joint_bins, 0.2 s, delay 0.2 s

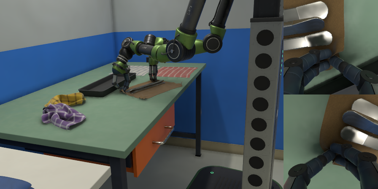R joints -21 10 88 -40 -102 -88, 516 -130 817, 0 1 -100, -20 98 1, 0, tips 0 -1 144, 12 8 146, -12 13 145. L joints -18 16 80 -39 -88 -103, 579 135 816, -1 0 -100, 48 87 -1, 0, tips 0 6 142, 12 -7 145, -12 -8 145. Torso joints 648. Base. Camera -250 1322 1204, 49 -82 -28, -87 -50 -5

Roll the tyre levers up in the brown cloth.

128 128 132 127 125 126 1 128 128 128 128 128 128 128 128 128 128 127 133 128 125 125 0 128 128 128 128 128 128 128 128 128 128 128 128 128
